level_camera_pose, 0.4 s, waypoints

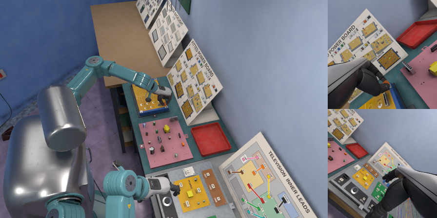R 5 796 296, 0 100 0, 96 0 28, 96, tips 15 -12 123, 21 106 124, 4 106 125. L 39 986 875, 6 100 2, -94 7 -33, 0, tips 15 -37 124, 16 -56 125, 6 -45 63. Base. Camera 1916, 3 76 65, 100 -3 0
R501699324500600500596500528096t500500500i500500500m500500500 L510746469506600502406507467000t500500500i500500500m500500500 B500500500

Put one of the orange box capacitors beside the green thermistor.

L493747501506600502406506466000t501488496i502510496
